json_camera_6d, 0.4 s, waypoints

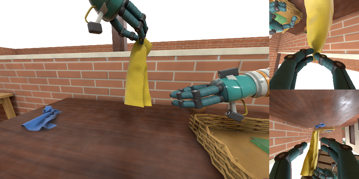R 128 19 270, -87 19 46, -41 24 -88, 36, tips 0 -27 146, 12 26 147, -12 26 147. L 14 -164 282, 67 31 67, -65 -19 73, 0, tips 0 8 144, 12 -9 146, -12 -8 146. Base. Head 14 14. Camera 284, 0 -97 -25
{"right": {"position": [0.128, 0.019, 0.270], "rotation": [0.280, 0.952, 0.127, -0.412, 0.239, -0.879], "gripper": 0.036, "thumb": [0.000, -0.027, 0.146], "index": [0.012, 0.026, 0.147], "middle": [-0.012, 0.026, 0.147]}, "left": {"position": [0.014, -0.164, 0.282], "rotation": [-0.355, 0.931, -0.080, -0.653, -0.187, 0.734], "gripper": 0.000, "thumb": [0.000, 0.008, 0.144], "index": [0.012, -0.009, 0.146], "middle": [-0.012, -0.008, 0.146]}, "base": [0.000, 0.000, 0.000], "head": [0.249, 0.251]}

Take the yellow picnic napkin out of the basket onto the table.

{"right": {"position": [0.128, 0.019, 0.269], "rotation": [0.280, 0.951, 0.127, -0.412, 0.239, -0.879], "gripper": 0.036, "thumb": [0.000, -0.027, 0.146], "index": [0.012, 0.025, 0.147], "middle": [-0.012, 0.026, 0.147]}, "left": {"position": [0.013, -0.164, 0.282], "rotation": [-0.355, 0.932, -0.079, -0.653, -0.186, 0.734], "gripper": 0.000, "thumb": [0.000, -0.001, 0.140], "index": [0.012, 0.000, 0.142], "middle": [-0.012, 0.000, 0.143]}, "base": [0.002, 0.059, -0.005], "head": [0.248, 0.252]}
